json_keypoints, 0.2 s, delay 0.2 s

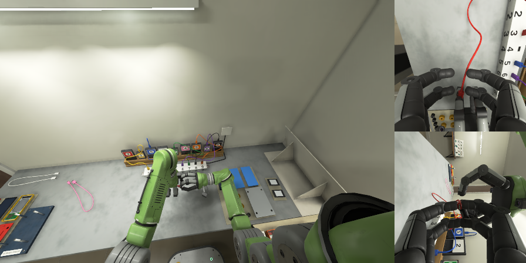R 434 34 130, 1 100 0, 0 0 100, 2, tips 17 -10 131, 18 8 131, -18 5 129, -18 -5 129. L 420 65 124, 0 0 -100, 100 -9 0, 19, tips 18 17 131, 18 -18 131, -18 -17 131, -18 17 131. Base. Camera 114 -13 808, 71 -11 -69, -15 -99 0
{"right": {"points": [433.0, -86.5, 129.8, 433.6, 33.5, 119.2, 433.7, 33.5, 140.9], "thumb": [16.7, -9.6, 130.8], "index": [18.4, 8.1, 130.9], "middle": [-18.4, 4.9, 128.8], "ring": [-18.4, -5.2, 129.0]}, "left": {"points": [419.8, 64.6, 244.5, 439.4, 63.0, 124.5, 400.7, 66.4, 124.4], "thumb": [18.2, 17.3, 130.6], "index": [18.4, -17.5, 130.8], "middle": [-18.4, -17.3, 130.8], "ring": [-18.4, 17.1, 130.5]}, "base": [0.0, 0.0, 0.000]}

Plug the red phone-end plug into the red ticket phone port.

{"right": {"points": [447.5, -85.0, 129.7, 430.0, 33.7, 119.8, 431.3, 33.9, 139.8], "thumb": [18.8, 13.2, 111.5], "index": [19.4, -25.4, 95.0], "middle": [-18.4, -26.0, 98.8], "ring": [-18.4, 25.8, 98.3]}, "left": {"points": [419.9, 64.5, 244.5, 439.5, 63.0, 124.5, 400.6, 66.3, 124.4], "thumb": [18.2, 18.0, 130.4], "index": [18.4, -18.2, 130.3], "middle": [-18.4, -17.2, 130.9], "ring": [-18.4, 17.0, 130.6]}, "base": [0.0, -0.1, 0.000]}
